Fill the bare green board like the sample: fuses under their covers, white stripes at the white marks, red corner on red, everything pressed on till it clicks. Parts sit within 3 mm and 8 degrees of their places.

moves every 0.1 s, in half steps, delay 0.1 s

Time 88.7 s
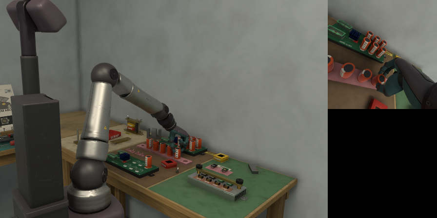C513 R521631603501600500585499552023t515526624i524564625m506564625r490540564l479540558e447535528

R499456498t502527491i498485496m499487495r500500497
R501430497i498485495r500500497l500500498
R496412493r500500497l500500498
R487408484500502500500
R464424465499510503500r500501497l500501498
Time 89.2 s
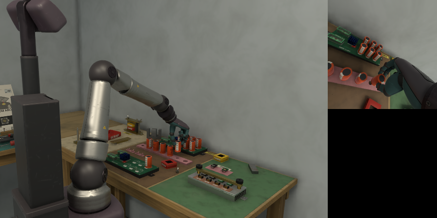C513 R521620602501600500585499552021t515527624i524563625m505563625r490540560l479540554e446532524

R437450438499518503500
R409476410498528501500
R386490387500534500500r500501498l500501498
R376496377500536500500
R371500371500538500500
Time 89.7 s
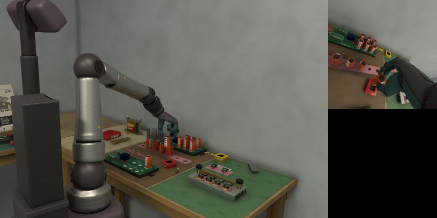C513 R507611590500600500592500540021t515527624i524563625m505563625r490541557l478542552e437526508

R375502375498536501500r500502499
R381502381498536501500
R402510402498530501500
R430528428498522501500
R460548457
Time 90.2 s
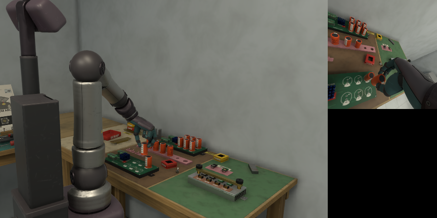C513 R482612566500600501599500516021t515527624i524563625m505563625r490543556l478542551e443522479

R480564479498506501500
R493564490
R497554495
R501534497
R501516497
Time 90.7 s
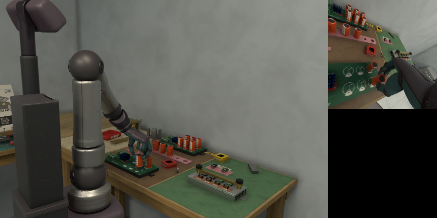C513 R477623560500600500599500510021t515527624i524563625m505563625r490543555l478542551e442522481

R501506497
hold
hold
hold
R503500501500498500500t502529490
R501504502t503530489i497485495
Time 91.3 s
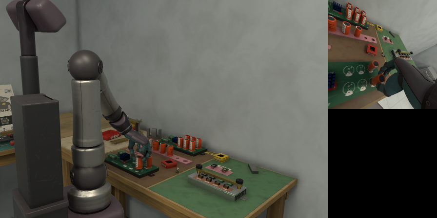C513 R477625560500600500599500510021t515527624i524563625m505563625r490543555l478542551e441522483

R503506501
R500510500
R502510499
R501512497t503529489i498484494m500487494
R501512497
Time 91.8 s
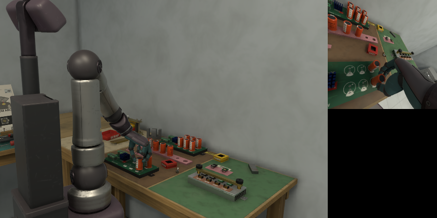C513 R477627561500600500599500511021t514527624i523564625m505563625r490543555l478542551e440522485

R501516497
R501518497
R501522497
R501526497500500500500
R499528498
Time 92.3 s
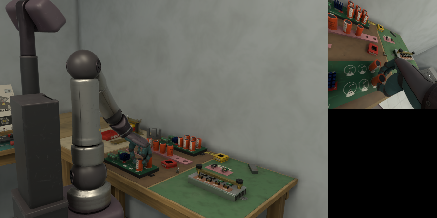C513 R477629561500600500599500511021t514527624i524563625m505562624r490543555l478542551e439522486

hold
hold
hold
R501512497t503523493i498490497m500491497
R501504497t501508498i499497499m500497499
R501500497t500499500i500501500m500501500
